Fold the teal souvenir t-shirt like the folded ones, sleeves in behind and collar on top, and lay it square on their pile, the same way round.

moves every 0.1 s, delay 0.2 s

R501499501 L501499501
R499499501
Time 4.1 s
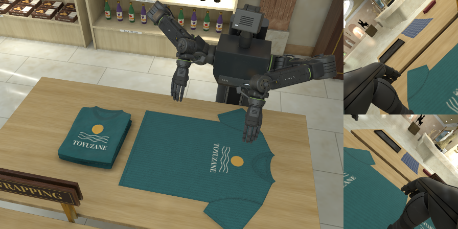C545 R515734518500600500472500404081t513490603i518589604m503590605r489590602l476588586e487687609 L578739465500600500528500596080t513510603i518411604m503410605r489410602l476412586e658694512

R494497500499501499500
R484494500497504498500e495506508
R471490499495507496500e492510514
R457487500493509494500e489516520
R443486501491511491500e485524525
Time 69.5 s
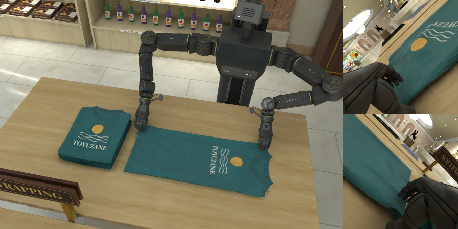C545 R469807534496598482480482404052t513507604i517572605m503572605r489571602l477573592e473743635 L614807504497598482520518596052t513493604i518429605m503428605r490428602l477426592e690737528

R501498504502500500500 L501499504502500500500
R501499504503500500500 L502499504503500500500
R502499504 L502499504
R502499504503499500500 L501499504502500500500e499494499
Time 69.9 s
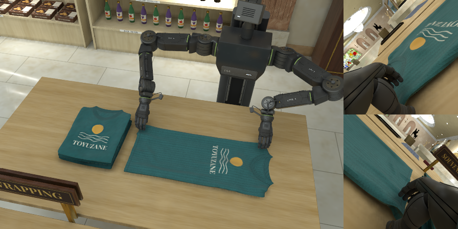C545 R469806535497599485480484403052t513507604i517572605m503572605r489571602l477573592e474743636 L615807505497599485520515597052t513493604i518429605m503428605r490428602l476426591e690736528

R502498504 L501498505502500499500e499496499
R501496505503500500500 L501496505504500499500e500494500
R501493506504500499500 L502494506505500499500e503494502
R502488507506500499500 L502489506505500499500e504491503
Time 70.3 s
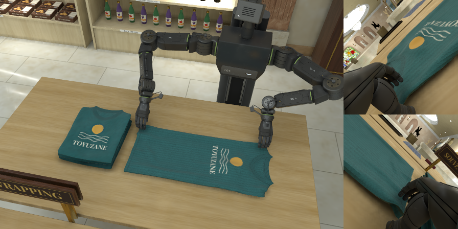C545 R469806536497599488480487403052t513507604i517572605m503572605r489571602l477573592e474742636 L615806506498599488520512597052t513493604i518429605m503428605r490428602l476426591e690735528

R502484506506500499500 L502484506505500499500e502488503
R502480504505500499500 L501480504505500499500e504487504
R501475502504500499500 L501476502504500500500e503483505
R500470498503500500500 L500471497504500500500e503482506
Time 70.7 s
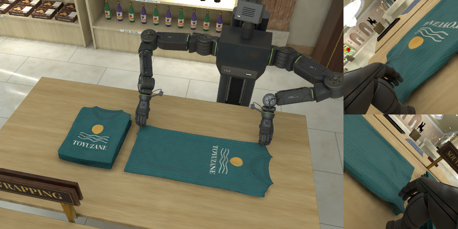C545 R470803538499600494480494402052t513507604i517572605m503572605r489571602l477573592e474742637 L615802508499600494520506598052t513493604i518429605m503428605r490428602l476426591e691732529

R499465492503500500500 L499465492503500500500
R498461485503500500500 L498461485503500500500
R498458478503500499500 L497458479503500500500
R497456473 L496456473
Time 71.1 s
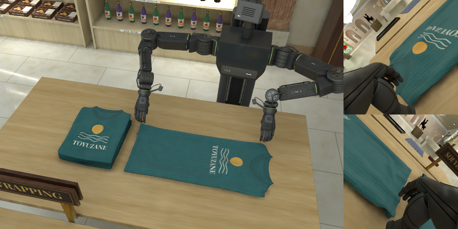C545 R469793537499600498480498402052t513507604i517572605m503572605r489571602l477573592e474741636 L615793507500600498520502598052t513493604i518429605m503428605r490428602l476426591e693727531

R497455469501500500500e500487466 L495456469
R496458467e502484465 L495458467
R496461467e503484464 L496462468
R496469471 L497470471e491487499
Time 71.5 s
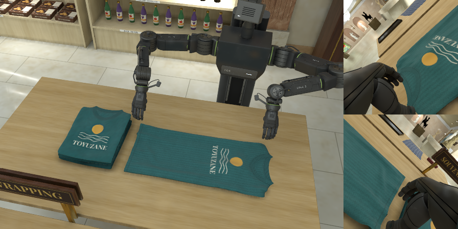C545 R467778528500600500480500402052t513507604i517572605m503572605r489571602l477573592e473738627 L613778498500600501520499598052t513493604i518429605m503428605r490428602l476426591e693720533

R497475476 L497476476
R498483483 L498483482
R499489489 L499489489
R500494494 L500494494
